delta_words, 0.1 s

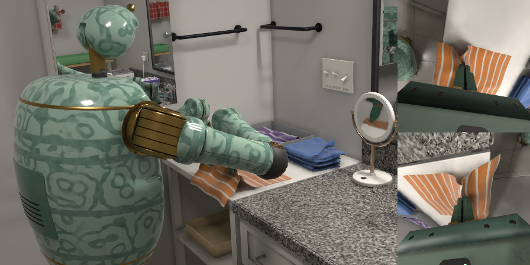R 70 579 1527, 6 91 41, -84 27 -47, 2. L -3 587 1655, 16 95 26, 84 -27 47, 2. Base. Camera 1508, -2 28 96, 100 7 0

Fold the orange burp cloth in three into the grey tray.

R right 7 up 22 away 4 tipaway 3 tipright 6 close 2 L right 8 up 22 away 4 tipaway 4 ccw 1 tipright 5 close 2 B500500500
